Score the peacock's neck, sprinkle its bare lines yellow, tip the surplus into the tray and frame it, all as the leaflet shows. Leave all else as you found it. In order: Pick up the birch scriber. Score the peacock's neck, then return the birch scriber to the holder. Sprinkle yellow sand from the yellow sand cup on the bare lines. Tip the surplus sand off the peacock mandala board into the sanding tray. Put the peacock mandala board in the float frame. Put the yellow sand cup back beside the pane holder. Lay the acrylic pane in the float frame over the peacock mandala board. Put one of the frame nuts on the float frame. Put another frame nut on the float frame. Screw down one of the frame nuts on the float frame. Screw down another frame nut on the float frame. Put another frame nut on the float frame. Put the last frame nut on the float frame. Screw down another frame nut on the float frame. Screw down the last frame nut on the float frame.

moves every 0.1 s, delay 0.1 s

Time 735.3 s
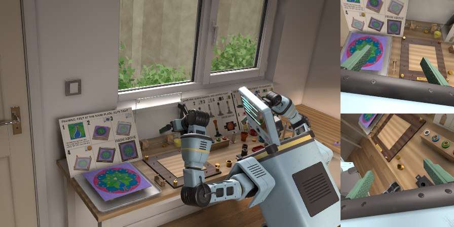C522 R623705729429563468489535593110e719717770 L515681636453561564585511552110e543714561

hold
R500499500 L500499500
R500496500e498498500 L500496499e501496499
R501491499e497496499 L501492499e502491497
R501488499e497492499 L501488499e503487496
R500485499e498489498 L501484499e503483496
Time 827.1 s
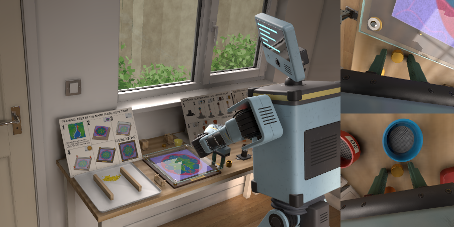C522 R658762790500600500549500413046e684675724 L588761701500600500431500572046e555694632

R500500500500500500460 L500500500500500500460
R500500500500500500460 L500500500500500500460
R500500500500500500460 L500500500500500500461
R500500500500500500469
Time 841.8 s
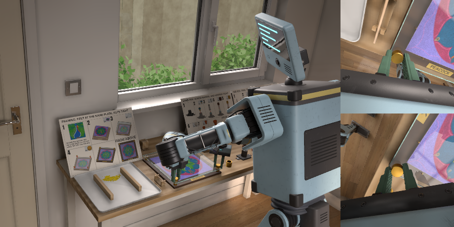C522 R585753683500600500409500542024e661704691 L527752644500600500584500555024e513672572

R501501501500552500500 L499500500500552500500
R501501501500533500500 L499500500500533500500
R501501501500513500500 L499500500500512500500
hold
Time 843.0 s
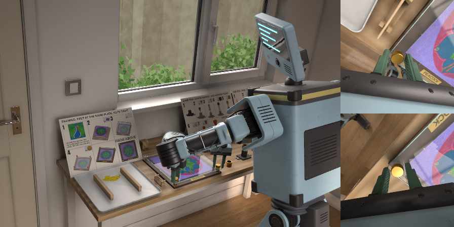C522 R585753683500600500403500477034e661699698 L526752644501600500532499595034e514674571

R500500500500444500500 L501500500500444501500
R500499500500444499500e496483515 L501500500500444500500e502504499
R500499500500444499500 L500500500500443500500
R500500500500444500500 L500500500500444500500
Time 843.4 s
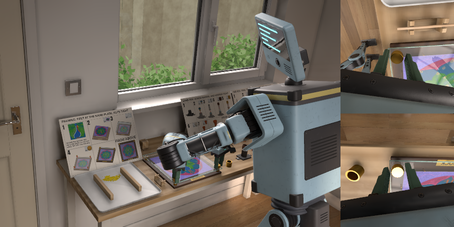C522 R585753683500600500452500412034e659692704 L527752644500600501451500587034e515677570

R500500500500444500500 L501500500500444500500
R500500500500444500500e495483511 L500500500500444500500
R500500500500444500500 L500500500500444500500
R500500500500444500500 L500500500499444500500
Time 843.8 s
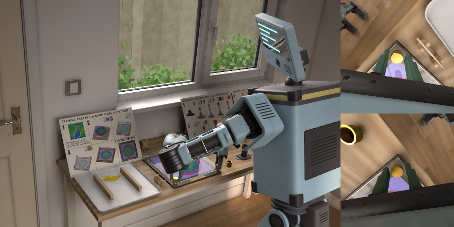C522 R585753683500600500533500405034e657686708 L527752644500600501402500522034e517680568

R500500500500444499500 L500500500499445500500
R500499500500444500500 L500500500500445500500
R500500499500444500500 L500500500500444501500
R500500500501444500500e493485506 L500500500500444501500
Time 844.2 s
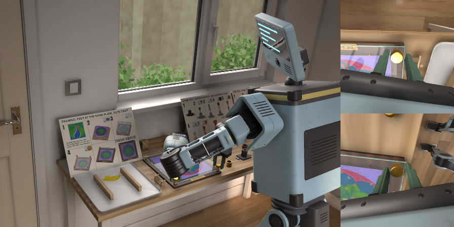C522 R585753683500600500592500461034e655680710 L527752644500600500418500443034e520685568

R499500500501444500500 L500500500500444500500e505508499
R500499500500444500500 L500500500500443500500
R500500500500444499500 L500500500500443500500
R500500500500444500500 L501501500500444500500
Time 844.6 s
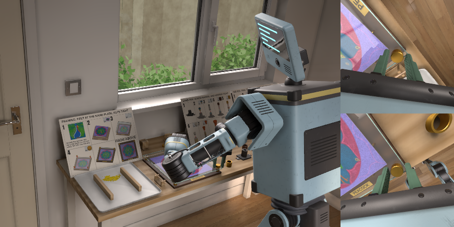C522 R585753683500600500591500541034e652675712 L527752644500600500487501401034e523689567

R500500499500443500500 L500500500500444500500
R500500500500444500500 L500500500500444501500
R500500500500444499500e493487501 L500500500499444501500
R500500500500444500500 L500500500500445500500
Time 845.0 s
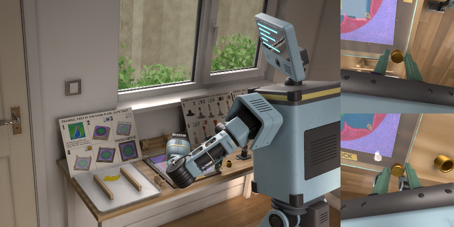C522 R585753683500600500531500595034e650670713 L527752644500600500565500424034e528695567

R500499500500447500500 L500500500500448500500e512512500
R500500500500467500500 L501501500500467500500
R499500500500488500500 L500500501500488500500
hold
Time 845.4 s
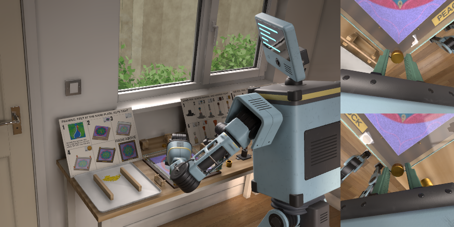C522 R585753683500600500481500598034e649667713 L527752644501600501593500464034e531699567

R500500500
R500499500500504500466 L500500500500504501465
R500500500500523500500 L500500500500523500500
R500500500500544500500 L500500500500544500500
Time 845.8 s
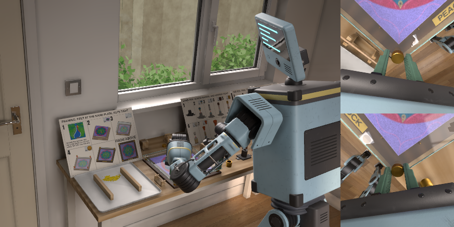C522 R585753683500600500494500600025e649668713 L527752644500600500588500452025e530698567

R500500499500555500500 L499500500500554500500
R500500500500557500500e504509499 L499500500500556500500
R500500500500557501500 L499500500500557500500
R500500500500557501500 L499500500500557500500e487484501
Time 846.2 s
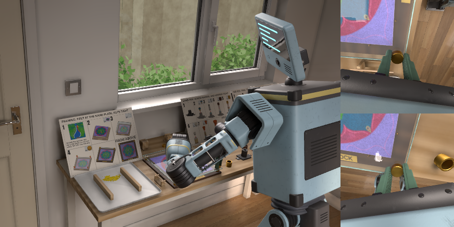C522 R585753683500600500569500572025e651672713 L527752644500600500525500403025e525692567

R500500500500556500500 L499500500500557500500
R500500500499556500500 L499500500500556499500
R500500500499556500500e505510497 L499500500500556499500
R500500500499557501500 L499500500500557500500
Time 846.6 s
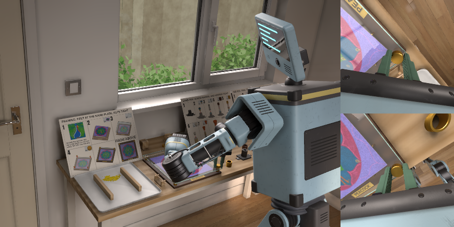C522 R585753683501600500600500497024e653677711 L527752644500600500445500416025e521686567

R500500500500556501500 L499500501501556500500
R500500500500556501500 L499500501501556500500
R500500500500556501500e505512495 L499500501500557499500
R500500500500557501500 L499500501500557499500
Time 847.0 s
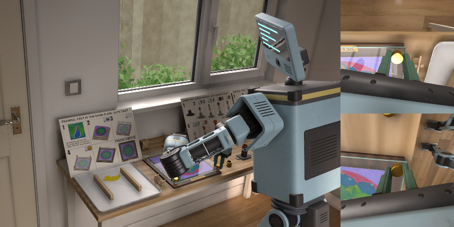C522 R585753683500600500565500424024e656683709 L527752644500600500401500484025e518682568

R500500500500557501500 L499500501501556499500
R500500500500556501500 L499500501501556499500
R501500500500556501500e505513493 L499500501500557499500e494489503
R501500500500556500500 L499500501500557500500
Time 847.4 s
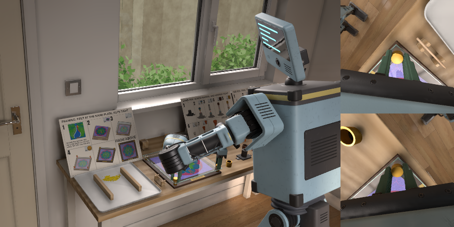C522 R585753683500600500487500401024e658689706 L527752644500600500422500563025e516679569

R501500500500556500500 L499500501500556500500
R501500500499556500500 L499500501500556500500
R501500500499556500500 L499500500500556499500
R501500501500556500500e504514488 L499500500500556499500
